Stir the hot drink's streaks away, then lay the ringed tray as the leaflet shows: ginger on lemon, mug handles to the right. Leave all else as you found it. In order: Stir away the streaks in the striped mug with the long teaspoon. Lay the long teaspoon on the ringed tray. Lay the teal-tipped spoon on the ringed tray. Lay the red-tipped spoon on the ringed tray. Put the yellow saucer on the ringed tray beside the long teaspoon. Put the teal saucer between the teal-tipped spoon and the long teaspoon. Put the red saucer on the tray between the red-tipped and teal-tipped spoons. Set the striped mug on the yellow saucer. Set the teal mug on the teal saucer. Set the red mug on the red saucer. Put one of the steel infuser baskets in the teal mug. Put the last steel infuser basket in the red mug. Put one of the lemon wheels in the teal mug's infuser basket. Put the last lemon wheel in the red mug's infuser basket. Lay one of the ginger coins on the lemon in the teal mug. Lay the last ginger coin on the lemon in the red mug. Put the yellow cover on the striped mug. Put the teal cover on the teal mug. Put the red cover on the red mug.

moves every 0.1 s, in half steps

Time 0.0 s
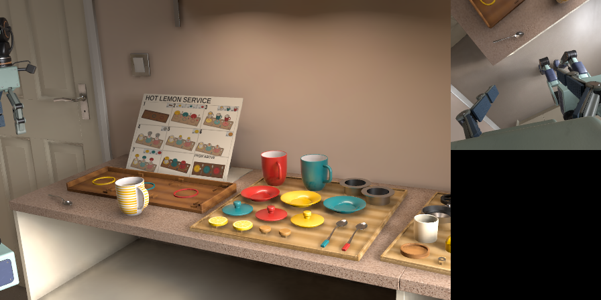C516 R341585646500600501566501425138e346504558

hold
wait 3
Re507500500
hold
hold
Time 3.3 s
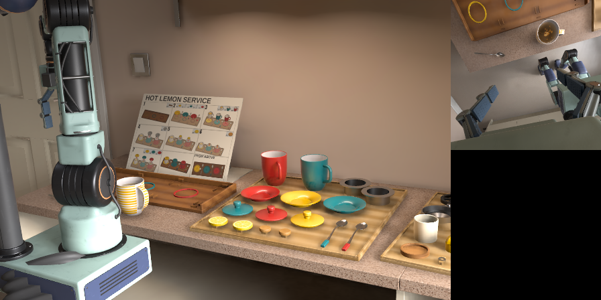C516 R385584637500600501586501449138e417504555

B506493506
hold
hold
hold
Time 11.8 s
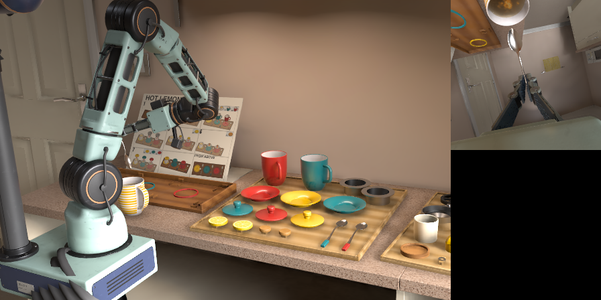C516 R421591645410529532467500406005e449512568

R505512497
hold
hold
R500500500500500500500
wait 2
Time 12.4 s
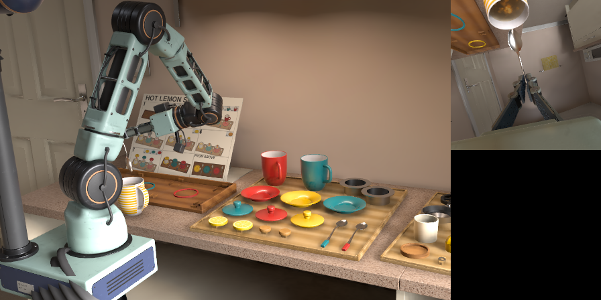C516 R421593645409528531468500405005e451513570

R501514497
R502530496
R502544496
R501552497
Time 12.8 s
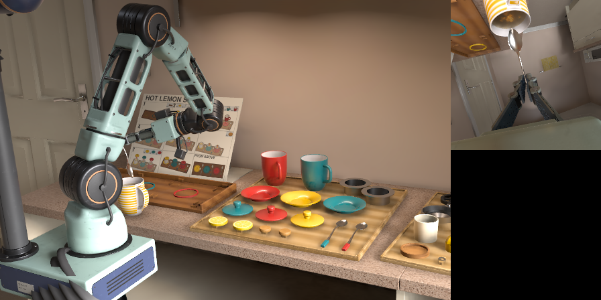C516 R422598645409528531468500405005e454515572

R500554500
R501554502
R500554500
R500552500
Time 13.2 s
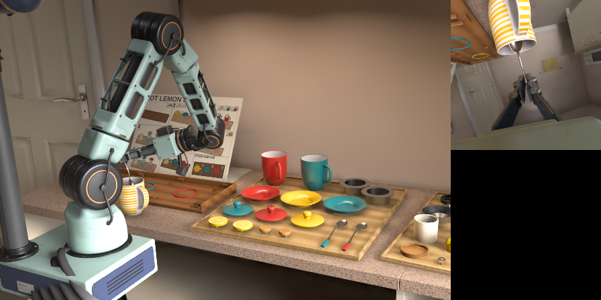C516 R422610645409527531468500405005e460520578

R500544500
R502534499
R507518496
R509506492
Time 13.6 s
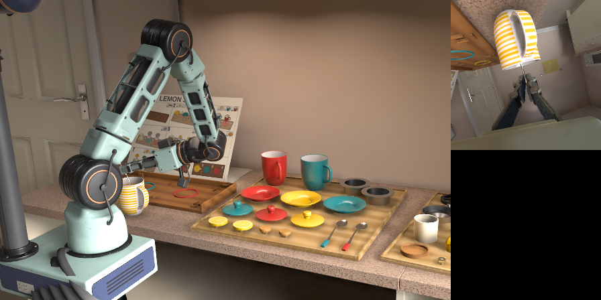C516 R422618644409527531468500405005e464524581

R501500486
R489500481
R478500494
R476500514
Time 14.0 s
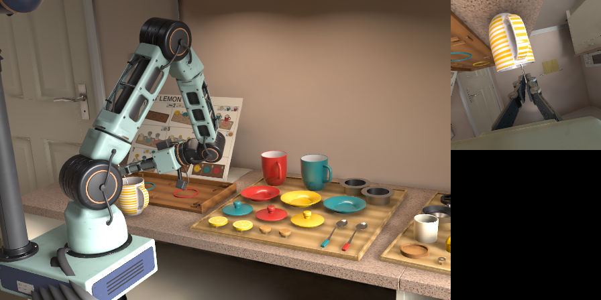C516 R420618642409528531468500405005e463523580

R488500528
R506498531
R522500522
R529500506
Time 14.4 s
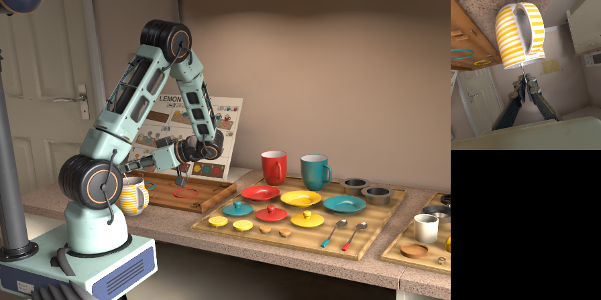C516 R421618647409528530468500405005e464525582

R527500487
R517500474
R499500470
R482500473
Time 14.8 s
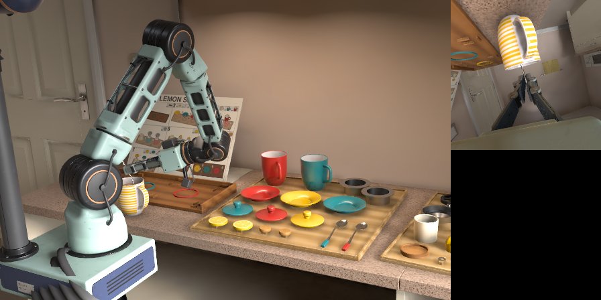C516 R424618643409528531468500405005e465524580

R472500491
R467498507
R481500523
R496500530
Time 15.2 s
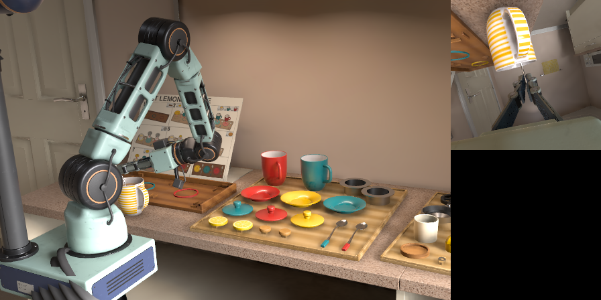C516 R419618644409528531468500405005e463524581

R515500526
R527500514
R530500496
R524500481
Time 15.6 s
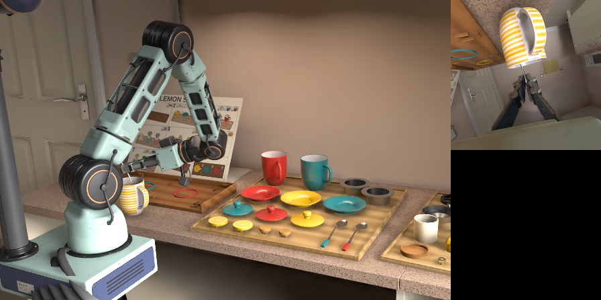C516 R423618647409528531468499405005e465525582

R509500472
R492500470
R476500482
R467500498
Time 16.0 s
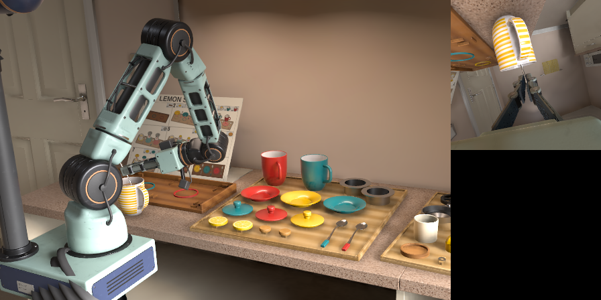C516 R422618642409528531467500405005e464524580

R472500516
R488500528
R508500530
R522500522
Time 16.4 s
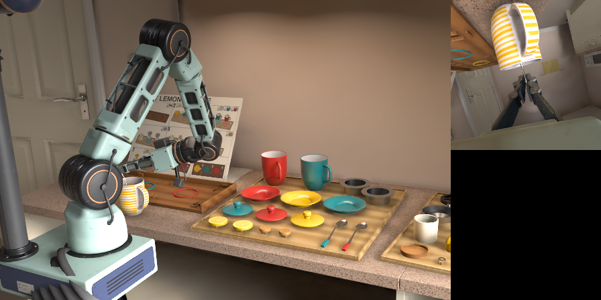C516 R419618646409528530468500405005e463525582

R528500505
R528500488
R517500474
R501498469
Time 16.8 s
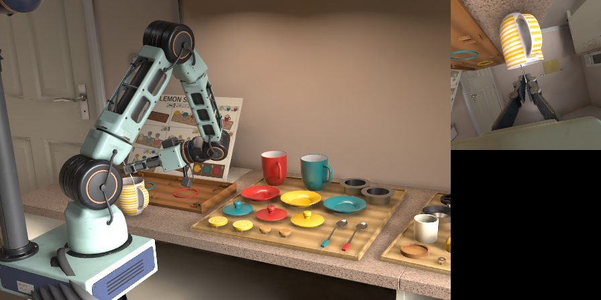C516 R425618645409528531468500405005e465525581

R481498476
R471500489
R470500508
R479500524
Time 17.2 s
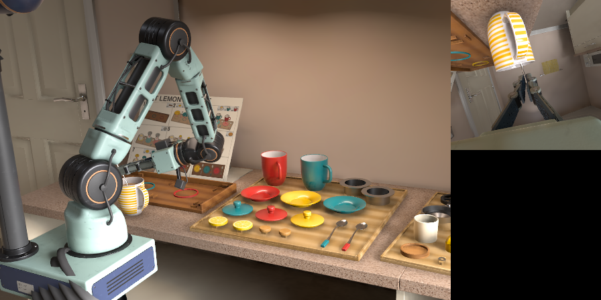C516 R420618642409528531468500405005e463523580

R496502530
R513500527
R527500514
R531500498
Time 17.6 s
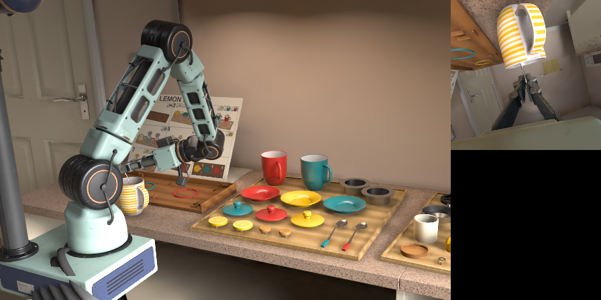C516 R422618647409528530468500405005e464525582

R523500480
R510500469
R490500471
R476500482
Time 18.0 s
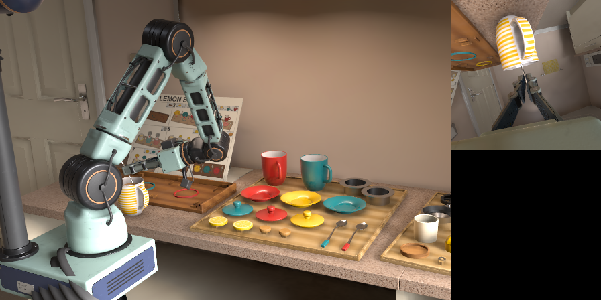C516 R424618642409528531467500405005e465524580

R469498499
R472500516
R488500528
R505500532
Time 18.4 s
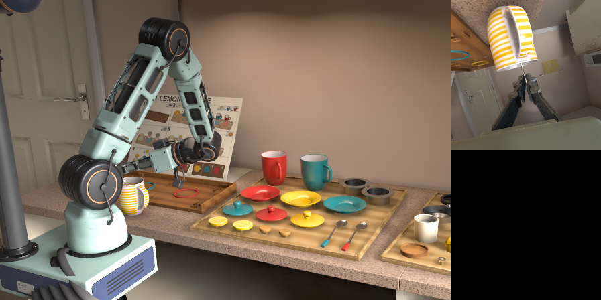C516 R419618645409528531468499405005e463524581

R522500522
R531500505
R530500487
R517500474
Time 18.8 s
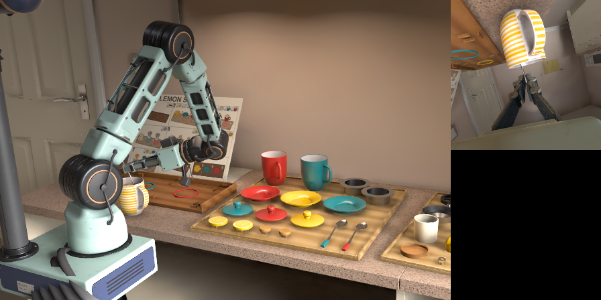C516 R424618646409528531468500405005e465525582

R496500470
R480500474
R472500491
R470500508
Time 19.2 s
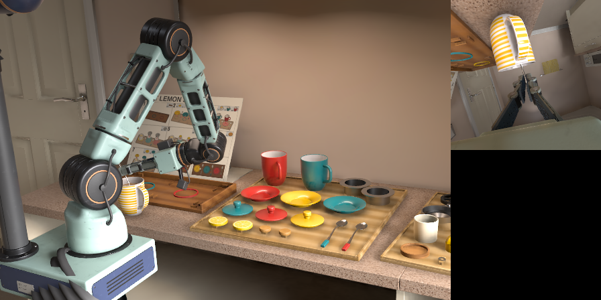C516 R421618642409528531468500405005e464523580

R481500523
R496500530
R515500526
R527500514
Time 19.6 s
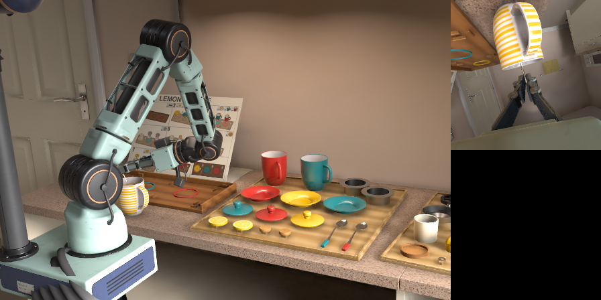C516 R420618647409528530468499405005e463525582

R530500496
R526500480
R509498472
R490498471
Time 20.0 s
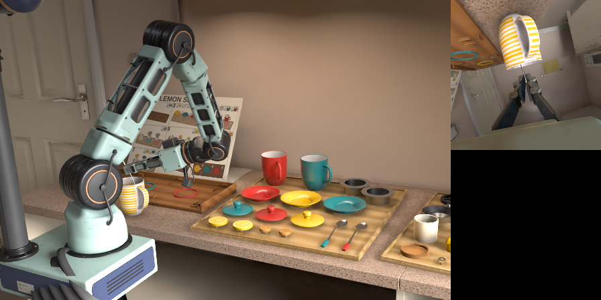C516 R425618644409528531468500405005e465525580

R479500487
R478500506
R488500516
R503502512
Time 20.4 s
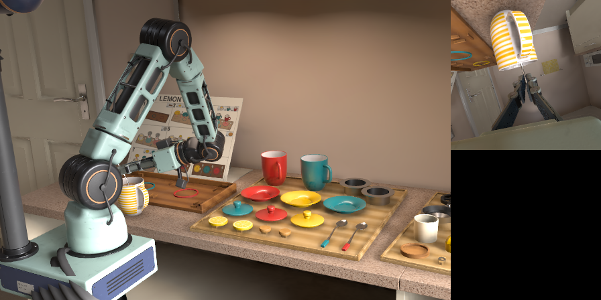C516 R421618644409528531468500405005e464524581

R506500506
hold
R501500502
hold
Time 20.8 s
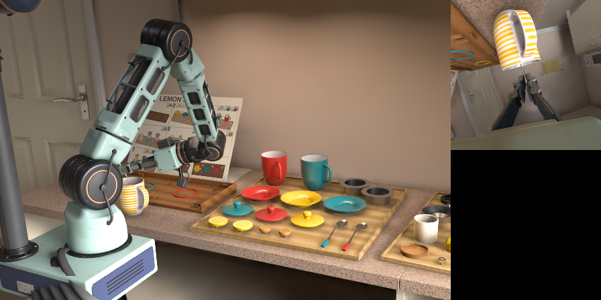C516 R422618644409528531468500405005e464524581

hold
hold
hold
hold
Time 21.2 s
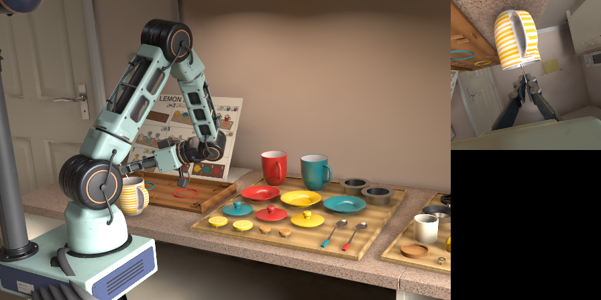C516 R422618645409528531468500405005e464524581

R500484500
R500466500
R499450498
R499438498
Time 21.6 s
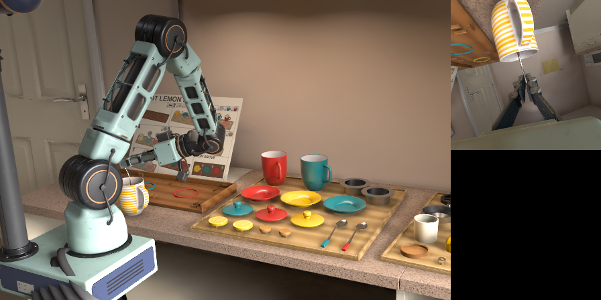C516 R422611644409528531468500405005e460521578

R500432500
R500432500
R499440503
R499450505502496499500
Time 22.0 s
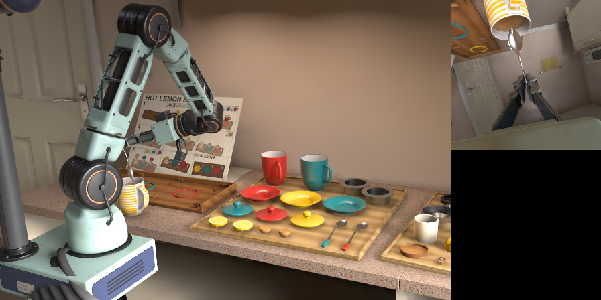C516 R422597644409528531468500405005e453514571

R493474516499488491500
R488502528496478481500
R482522541493468472500
R480532549495462464500
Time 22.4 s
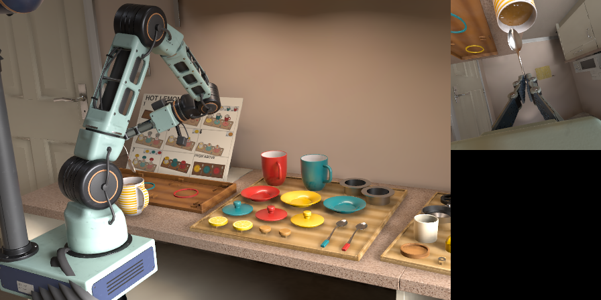C516 R419596650410541515483500401005e451515576

R477534552498460460500
R477534552501462462500
R478534554505460460500
R480534553507460461500
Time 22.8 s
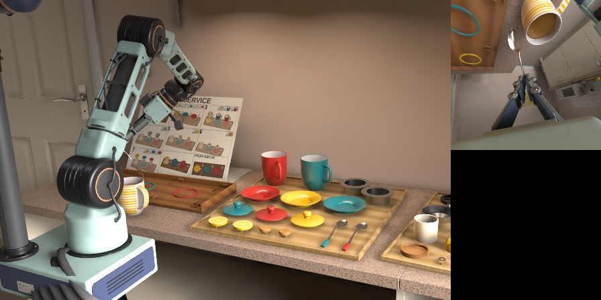C516 R415603662425565489514500401005e448522591

R478532554512460461500
R478532554514460464500
R480532553517460465500
R478534554519460466500
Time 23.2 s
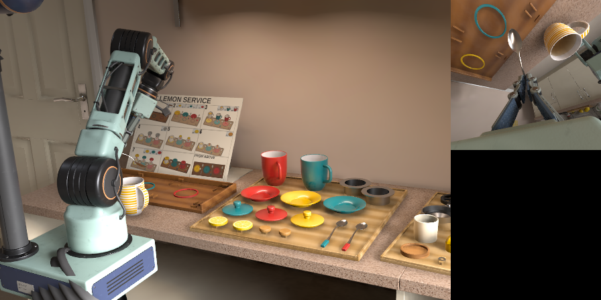C516 R410610674452585476544500410005e438531605

R478532554522460466500
R479532556526460469500
R481534555527458471500
R479538556528458472500
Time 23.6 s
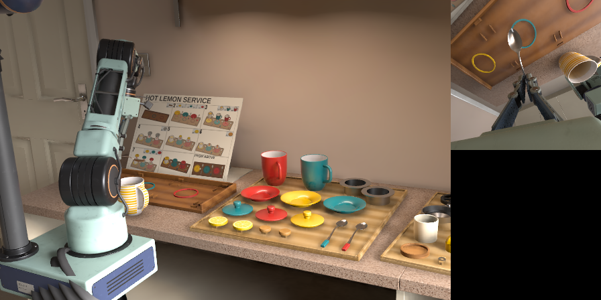C516 R406617686481597482569500428005e426536612

R480548553530460476500
R481558548530464480500
R489558532521476488500
R494552517512486493500
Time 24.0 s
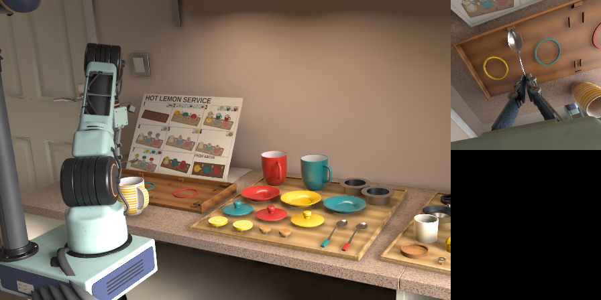C516 R402628696499600498585499447005e419538614

R501534506
R500512500
hold
R500502500
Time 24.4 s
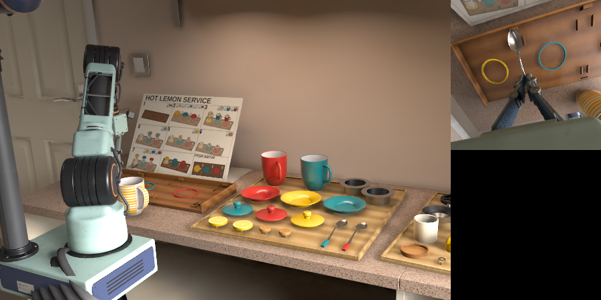C516 R402633697501600500586500449005e418539614

hold
hold
hold
R501512497
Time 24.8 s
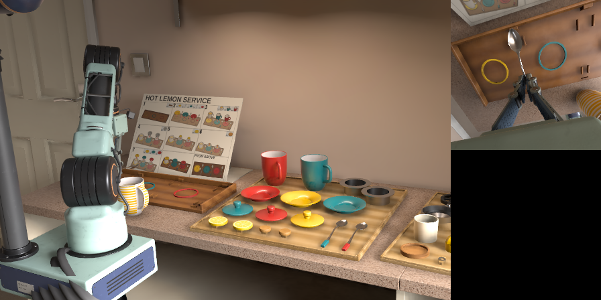C516 R402633697500600500586500449005e418539614

R500526496
R500534496
R499534498
R500528500
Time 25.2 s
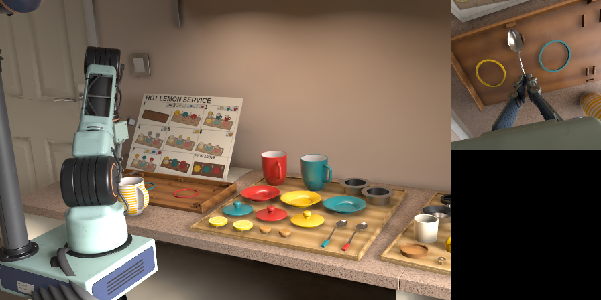C516 R402640696500600500586500449005e418540615

R500522500
hold
R500504500
hold
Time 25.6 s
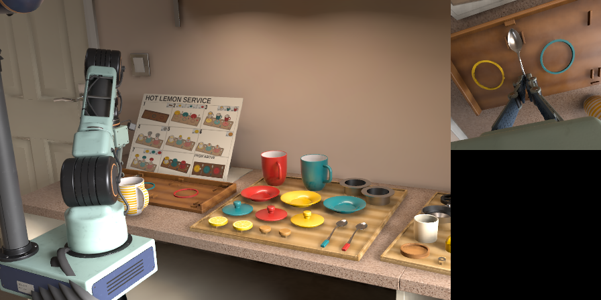C516 R402643696500600500586500449005e418541616

hold
hold
R500500500500500500510
hold
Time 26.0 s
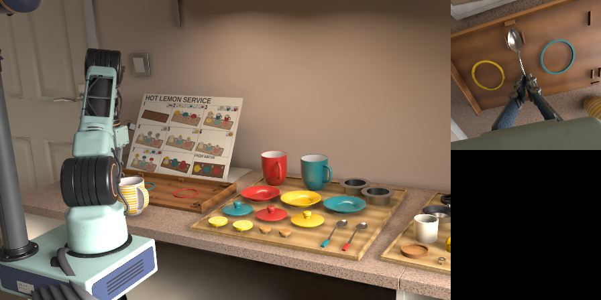C516 R402643696500600500586500449008e418541616

hold
hold
hold
hold
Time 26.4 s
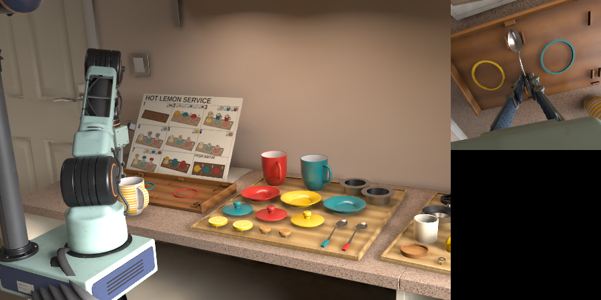C516 R402643696500600500586500449016e418541616

hold
hold
hold
R502482499
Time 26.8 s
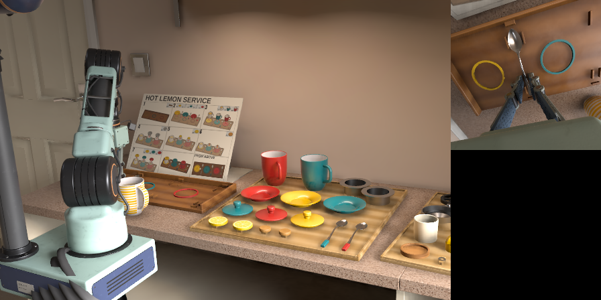C516 R402643696500600500586500449016e418541616

R506464494
R526454480
R551456464500500500503
R574468448
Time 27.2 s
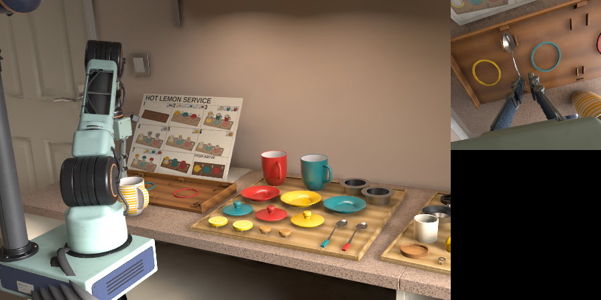C516 R407634692500600500586500449016e421534611

R584486437498498501505
R589496434
R589496434
R591496433
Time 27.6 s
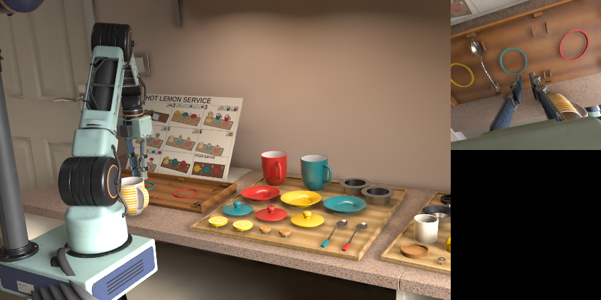C516 R426632678500600500587500450021e430524599

R591498433500500500503
R589498434
R589498434
R588498437
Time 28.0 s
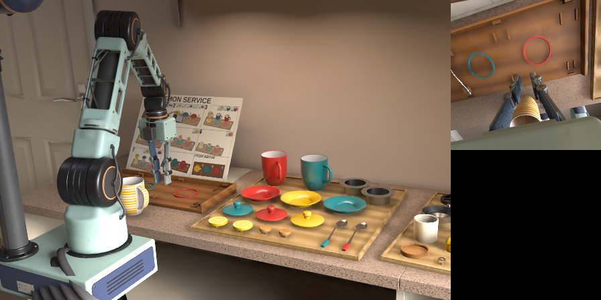C516 R446632663500600501587501450024e436517588

R588498437497498499504
R587498435
R587498435
R589498434
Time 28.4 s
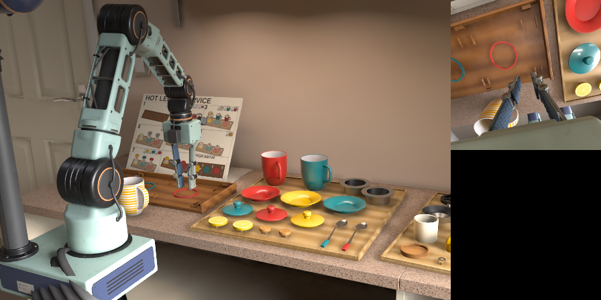C516 R465631649500600500587500451028e441514579

R591498433500500500504
R590498436
R588498437
R589498434
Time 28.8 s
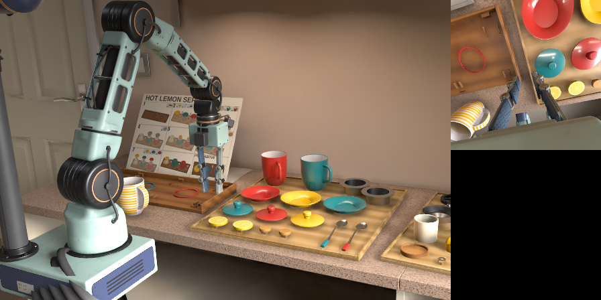C516 R485631634500600501587501451032e445512572

R589498434499498498503
R591498433
R589498434
R590498436e539508480
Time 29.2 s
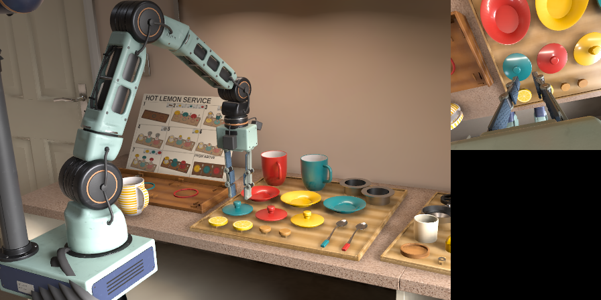C516 R504630619500600500588500452035e451513568

R588498437500500500504e542510480
R591498433
R589498434
R588500437
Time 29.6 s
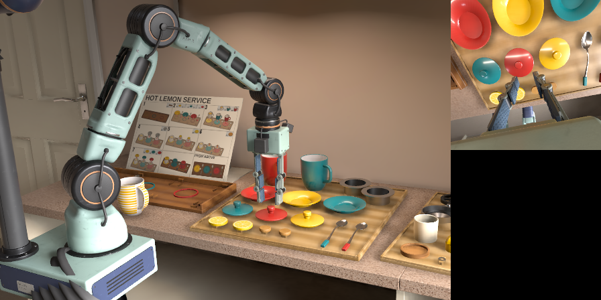C516 R524630605500600501588500452039e460515564

R587500435499500498504
R589498434
R590498436
R588506437500498500500
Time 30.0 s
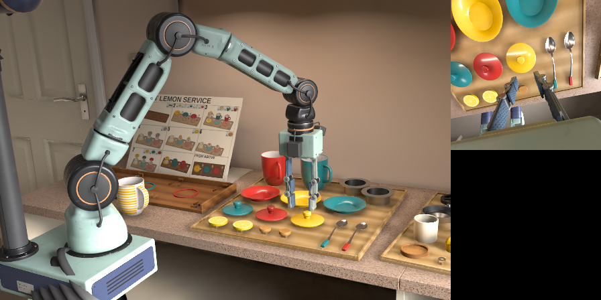C516 R543629590500600500588500452043e470520561

R578514443
R555528459
R531538477
R514530492
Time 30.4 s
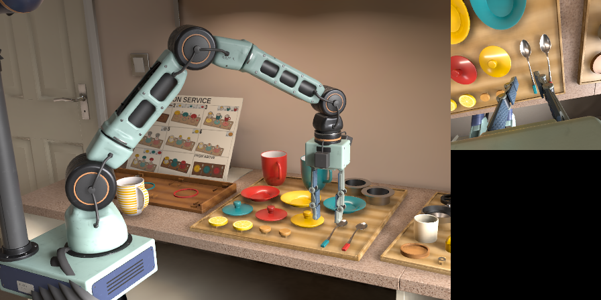C516 R556635580499600500588501453043e480527558

R504512500
hold
R498500501
hold
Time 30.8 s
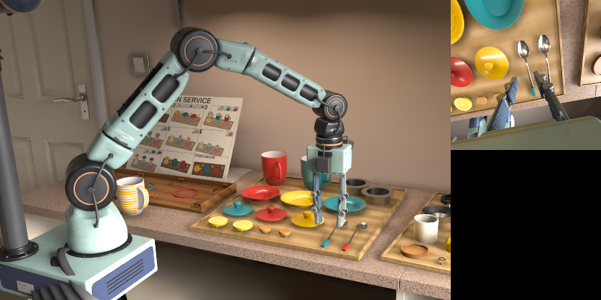C516 R556637580500600500588500453043e481528559

hold
R501502497500500500476
R501506495500502500500
R502508492
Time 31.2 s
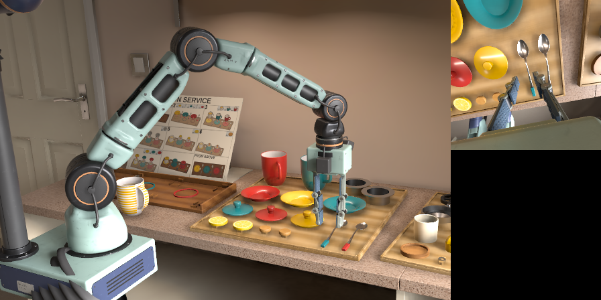C516 R556637580500600500588500453038e481528558

R502508492
R499508491
R499508491500502500500
R501506490
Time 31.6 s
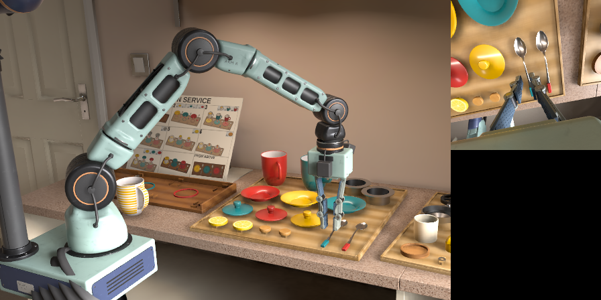C516 R556639578500600500587500451019e481528558

R502508492500502500500
R501510495
R501510497
R500510500
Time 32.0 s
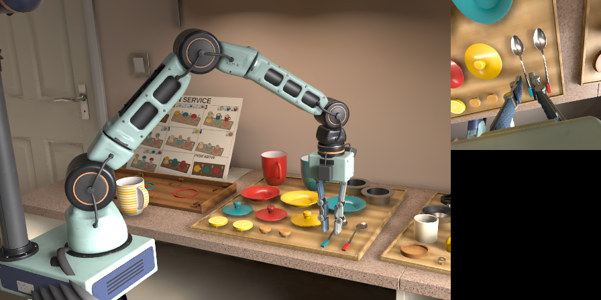C516 R557641577500600500587500451019e482529558

R500512500
R500512500
R500510500
R500510500
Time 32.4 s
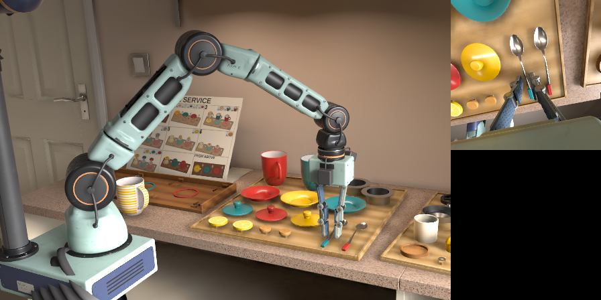C516 R557643577500600500587500451019e483530558

R500512500
R500512500
R500500500
hold
